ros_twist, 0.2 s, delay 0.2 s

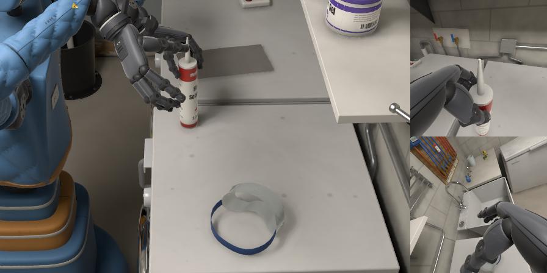R 474 -374 456, 88 7 -48, -13 -92 -36, 96, tips 17 -13 122, 29 106 124, 6 107 125, -18 107 121. L 495 10 191, 32 -45 -84, -82 -57 0, 47, tips 17 -15 124, 27 -80 125, 6 -76 125, -15 -69 121. Camera 471 -1382 1194, 4 74 -67, 100 -4 1

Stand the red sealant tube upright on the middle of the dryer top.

right_twist: {linear: {x: 0.000, y: 0.000, z: 0.000}, angular: {x: 0.00, y: 0.00, z: 0.00}}
right_gripper: {position: 0.096}
right_thumb: {thumb_x: 0.000, thumb_y: 0.000, thumb_z: 0.000}
right_index: {index_x: 0.000, index_y: 0.000, index_z: 0.000}
right_middle: {middle_x: 0.000, middle_y: 0.000, middle_z: 0.000}
right_ring: {ring_x: 0.000, ring_y: 0.000, ring_z: 0.000}
left_twist: {linear: {x: 0.000, y: 0.000, z: 0.000}, angular: {x: 0.00, y: 0.00, z: 0.00}}
left_gripper: {position: 0.027}
left_thumb: {thumb_x: 0.005, thumb_y: -0.096, thumb_z: -0.020}
left_index: {index_x: -0.005, index_y: 0.056, index_z: -0.010}
left_middle: {middle_x: 0.000, middle_y: 0.028, middle_z: -0.009}
left_ring: {ring_x: 0.001, ring_y: -0.037, ring_z: 0.000}
